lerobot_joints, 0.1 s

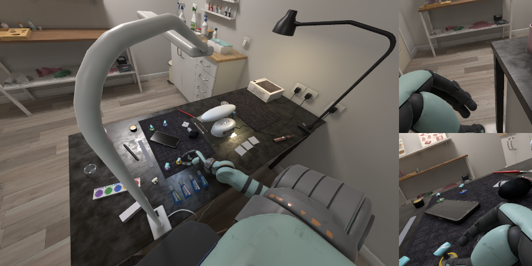R joints -19 31 -6 120 36 -18 73, 398 -254 25, 52 75 -41, 82 -57 0, 11, tips 13 23 105, 13 55 106, 5 37 62. L joints 5 23 26 127 86 -103 57, 418 311 117, 9 -56 -82, -99 -17 0, 17, tips 13 -24 104, 20 -54 105, 6 -54 106. Torso joints 208. Base. Head -40 41. Camera 142 -55 578, 46 -49 -74, -64 -76 11
{"right_j1.pos": -18.9, "right_j2.pos": 30.7, "right_j3.pos": -5.7, "right_j4.pos": 120.0, "right_j5.pos": 36.0, "right_j6.pos": -17.9, "right_j7.pos": 72.8, "right_grip.pos": 13, "right_thumb_x.pos": 12.9, "right_thumb_y.pos": 22.8, "right_thumb_z.pos": 104.7, "right_index_x.pos": 12.9, "right_index_y.pos": 55.2, "right_index_z.pos": 105.7, "right_middle_x.pos": 5.3, "right_middle_y.pos": 36.7, "right_middle_z.pos": 62.3, "left_j1.pos": 4.7, "left_j2.pos": 23.2, "left_j3.pos": 25.9, "left_j4.pos": 127.1, "left_j5.pos": 85.7, "left_j6.pos": -102.5, "left_j7.pos": 56.6, "left_grip.pos": 21, "left_thumb_x.pos": 12.6, "left_thumb_y.pos": -24.4, "left_thumb_z.pos": 104.1, "left_index_x.pos": 19.6, "left_index_y.pos": -54.0, "left_index_z.pos": 105.0, "left_middle_x.pos": 5.9, "left_middle_y.pos": -54.3, "left_middle_z.pos": 105.7, "t1.pos": 208.3, "forward.pos": 0.0, "left.pos": 0.0, "turn_left.pos": 0.0, "pan.pos": -40.5, "tilt.pos": 40.7}

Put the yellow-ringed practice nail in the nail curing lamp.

{"right_j1.pos": -17.4, "right_j2.pos": 28.1, "right_j3.pos": -6.4, "right_j4.pos": 119.2, "right_j5.pos": 34.8, "right_j6.pos": -19.4, "right_j7.pos": 72.5, "right_grip.pos": 13, "right_thumb_x.pos": 13.0, "right_thumb_y.pos": 22.8, "right_thumb_z.pos": 104.6, "right_index_x.pos": 12.8, "right_index_y.pos": 55.4, "right_index_z.pos": 105.7, "right_middle_x.pos": 5.3, "right_middle_y.pos": 36.6, "right_middle_z.pos": 62.3, "left_j1.pos": 4.7, "left_j2.pos": 23.2, "left_j3.pos": 25.9, "left_j4.pos": 127.2, "left_j5.pos": 85.7, "left_j6.pos": -102.5, "left_j7.pos": 56.6, "left_grip.pos": 22, "left_thumb_x.pos": 12.6, "left_thumb_y.pos": -24.2, "left_thumb_z.pos": 104.1, "left_index_x.pos": 19.6, "left_index_y.pos": -54.0, "left_index_z.pos": 105.0, "left_middle_x.pos": 5.9, "left_middle_y.pos": -55.0, "left_middle_z.pos": 105.1, "t1.pos": 208.3, "forward.pos": 0.0, "left.pos": 0.0, "turn_left.pos": 0.0, "pan.pos": -40.3, "tilt.pos": 40.7}
